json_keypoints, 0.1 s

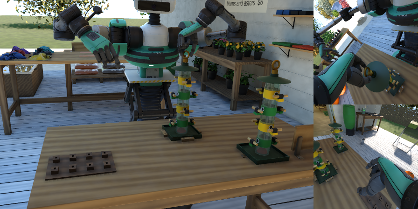R 560 -297 363, -20 38 -90, 88 48 1, 45, tips 15 6 125, 15 88 126, 7 43 74, -10 40 66, -21 39 59. L 442 46 384, 1 1 -100, 39 92 1, 13, tips 14 -27 125, 15 -67 126, 6 -43 74, -10 -40 66, -22 -39 60. Base. Camera 1602 -411 546, -92 26 -31, 26 96 3
{"right": {"points": [584.3, -342.8, 471.8, 531.8, -313.1, 363.1, 588.8, -281.9, 363.5], "thumb": [15.0, 5.6, 124.5], "index": [15.2, 88.1, 125.8], "middle": [6.5, 43.0, 73.8], "ring": [-10.2, 40.3, 66.0], "little": [-21.5, 38.8, 59.3]}, "left": {"points": [441.5, 45.0, 503.9, 448.5, 61.4, 384.1, 435.7, 31.1, 383.7], "thumb": [14.1, -27.1, 124.8], "index": [14.8, -66.9, 125.6], "middle": [6.2, -43.1, 74.5], "ring": [-9.8, -40.4, 66.2], "little": [-21.5, -39.2, 59.7]}, "base": [0.0, 0.0, 0.000]}

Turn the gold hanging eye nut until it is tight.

{"right": {"points": [584.3, -343.4, 472.0, 531.7, -313.6, 363.4, 588.8, -282.3, 363.8], "thumb": [15.0, 5.7, 124.5], "index": [15.2, 88.3, 125.8], "middle": [6.6, 43.0, 73.9], "ring": [-10.3, 40.6, 65.6], "little": [-21.2, 39.5, 58.5]}, "left": {"points": [441.4, 45.0, 504.5, 454.3, 54.3, 384.5, 429.1, 36.2, 384.5], "thumb": [13.7, -28.2, 125.1], "index": [14.9, -64.6, 124.5], "middle": [6.1, -43.1, 74.6], "ring": [-9.8, -40.4, 66.5], "little": [-21.3, -39.2, 60.2]}, "base": [0.1, 0.1, 0.000]}
